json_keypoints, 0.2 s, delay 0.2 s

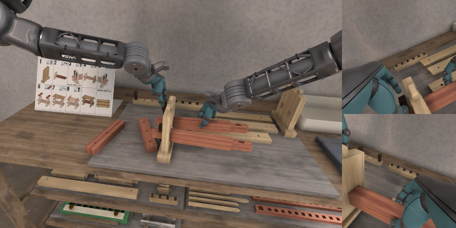R 169 -171 121, -11 31 -94, 94 34 0, 25, tips 15 26 124, 23 67 125, 6 66 125, -10 43 56. L 123 -22 203, 7 -25 -97, -96 -27 0, 16, tips 15 -25 124, 15 -69 125, 6 -44 74, -10 -40 66. Base. Camera -471 -298 544, 79 32 -52, 40 -92 4
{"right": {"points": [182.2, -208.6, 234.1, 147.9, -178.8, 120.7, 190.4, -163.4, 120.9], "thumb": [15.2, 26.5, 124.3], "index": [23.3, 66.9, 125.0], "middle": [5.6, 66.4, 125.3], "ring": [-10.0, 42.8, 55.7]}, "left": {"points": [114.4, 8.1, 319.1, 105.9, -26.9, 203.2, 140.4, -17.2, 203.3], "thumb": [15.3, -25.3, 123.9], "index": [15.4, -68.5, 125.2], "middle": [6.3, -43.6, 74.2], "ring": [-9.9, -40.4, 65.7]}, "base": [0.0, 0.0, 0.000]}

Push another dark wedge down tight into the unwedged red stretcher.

{"right": {"points": [182.5, -208.9, 235.3, 155.2, -176.6, 121.9, 183.6, -166.3, 122.1], "thumb": [16.8, 41.6, 120.2], "index": [22.5, 57.9, 122.3], "middle": [5.4, 59.7, 123.2]}, "left": {"points": [114.7, 7.9, 328.8, 109.3, -26.1, 213.0, 137.6, -18.1, 213.0], "thumb": [15.3, -29.5, 123.9], "index": [15.4, -62.6, 125.3], "middle": [6.3, -43.7, 74.5], "ring": [-9.8, -40.2, 65.4]}}
